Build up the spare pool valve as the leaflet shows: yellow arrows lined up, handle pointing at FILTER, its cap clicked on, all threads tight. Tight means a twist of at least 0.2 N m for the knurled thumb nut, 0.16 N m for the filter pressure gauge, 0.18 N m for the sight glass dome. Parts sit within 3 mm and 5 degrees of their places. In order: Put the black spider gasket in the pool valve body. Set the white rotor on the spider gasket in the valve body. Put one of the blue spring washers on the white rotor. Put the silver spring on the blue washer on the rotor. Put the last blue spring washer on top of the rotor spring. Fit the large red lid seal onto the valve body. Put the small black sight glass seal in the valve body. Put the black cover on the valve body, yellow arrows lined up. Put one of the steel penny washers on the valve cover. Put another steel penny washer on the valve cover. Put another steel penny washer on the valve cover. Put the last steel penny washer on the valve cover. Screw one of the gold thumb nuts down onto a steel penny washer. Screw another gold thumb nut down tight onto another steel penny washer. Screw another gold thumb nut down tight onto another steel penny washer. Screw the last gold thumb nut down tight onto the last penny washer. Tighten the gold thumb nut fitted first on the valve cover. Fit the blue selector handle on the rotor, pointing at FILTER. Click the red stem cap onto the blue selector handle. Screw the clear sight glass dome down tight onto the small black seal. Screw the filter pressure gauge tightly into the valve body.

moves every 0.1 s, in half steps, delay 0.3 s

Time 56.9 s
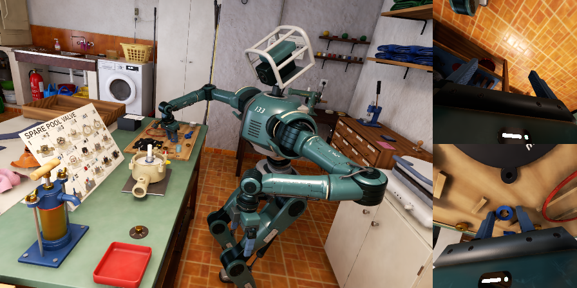C522 R455652607520595525422500562047e501581639 L539650412500600501527500404110e611581397

R500500500500500500497
hold
R500500500500500500497
hold
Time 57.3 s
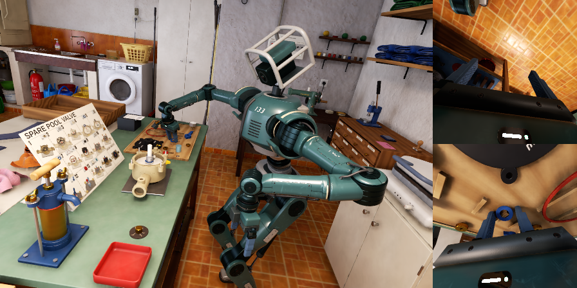C522 R455652607520594526422500562040e501582639 L539650412500600501527500404110e611581397

R500500500500500500497
hold
R500500500500500500497
hold
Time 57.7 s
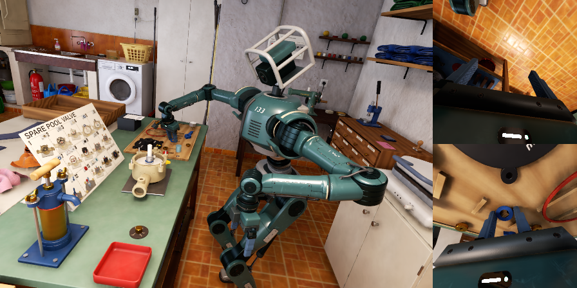C522 R455652607520594526422500562034e501582639 L539650412500600501527500404110e611581397

R500500500500500500497
hold
R500500500500500500497
hold
R500500500500500500497
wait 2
R500496500
R500490500
R500476500
R500460498
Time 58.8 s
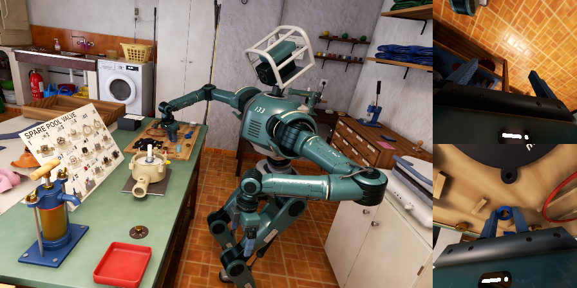C522 R455652607520594526422500562033e501582639 L539650412500600501527500404110e611581397

R500442494
R499430486
R496424464500500502500
R495424440498500504500e477476477
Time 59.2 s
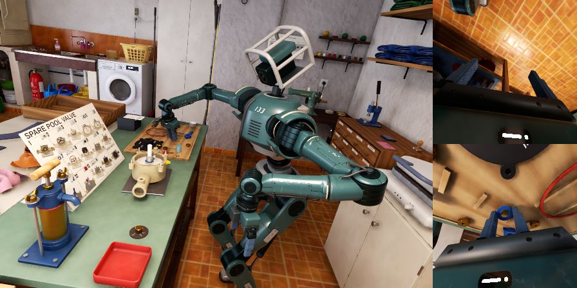C522 R455647607520595525422500562033e501580639 L539650412500600501527500404110e611581397

R494422416496500504500e466472468
R493422400496500506500
R492426390496500506500e451462442
R492428386496498506500e455436434
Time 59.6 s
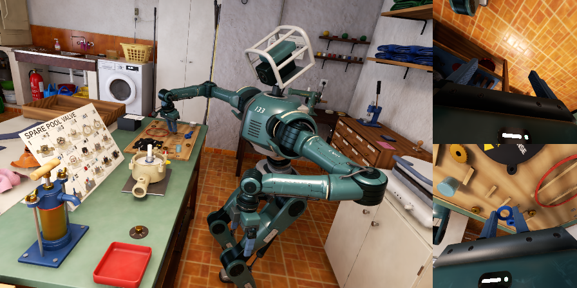C522 R455631600519595525422499562033e499577638 L539650412500600501527500404110e611580397

R492440388496500506500e460426428
R492454388494500508500e464444426
R492474388494500508500e466468426
R490488388494500506500
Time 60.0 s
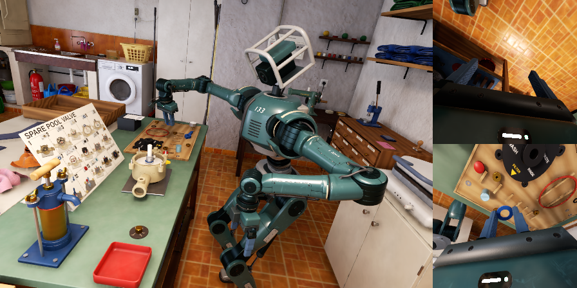C522 R453615578514596522421497561033e489567626 L539650412500600500527500404110e611580397

R490496386494500506500
R492500386494498508500
R492502386496498508500
R492502388496500508500
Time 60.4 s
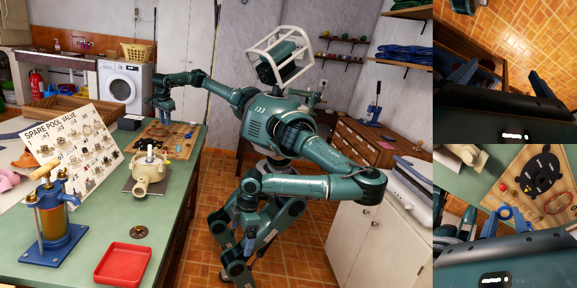C522 R451608554509598519421495562033e481559609 L539650412500600500527500404110e611581397

R490502388494500508500
R490500388494500508500
R492500388494498508500
R492500392494498508500
